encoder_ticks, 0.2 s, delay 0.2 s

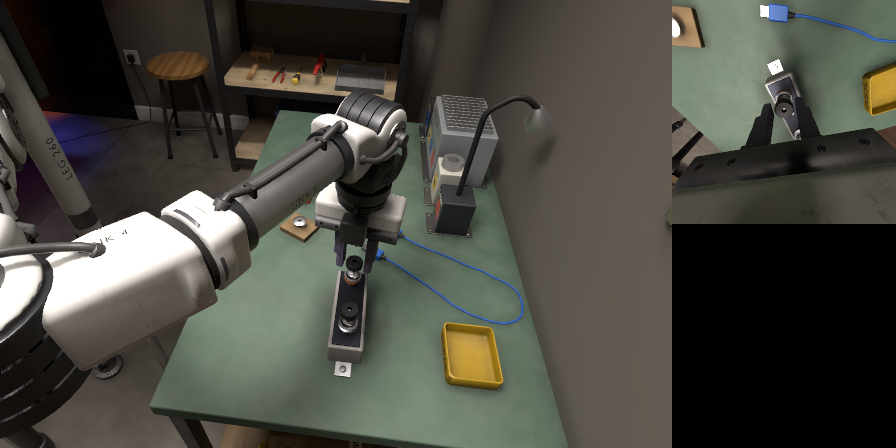R joints 36 95 -88 109 96 -90 159, 689 153 959, 0 0 -100, 100 7 0, 31. Torso joints 661. Base. Camera 782 -235 1408, -22 69 -69, 94 35 4
2458,3134,1049,3288,3139,1023,3861,31,661,0,0,2048

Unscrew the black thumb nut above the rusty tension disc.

2458,3128,1054,3288,3135,1016,3699,16,661,0,0,2048
